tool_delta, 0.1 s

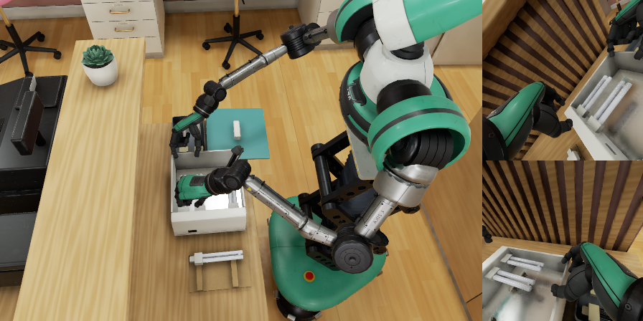R -157 1033 771, 6 73 -68, -100 0 -9, 32, tips 15 14 124, 15 80 125, 7 43 74, -10 40 66, -22 39 59. L -127 975 563, -19 98 -7, 95 17 -25, 19, tips 16 -24 124, 16 -71 126, 6 -43 73, -10 -39 62, -22 -40 57. Base. Camera 1134, 2 81 59, 100 -2 0

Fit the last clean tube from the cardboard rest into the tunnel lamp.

R488499502500499499501t486500498i499501500m500500500r500500500l500500500 L485510501500501520499t500500500i500501500m500500501r500500501l500500501 B500500500
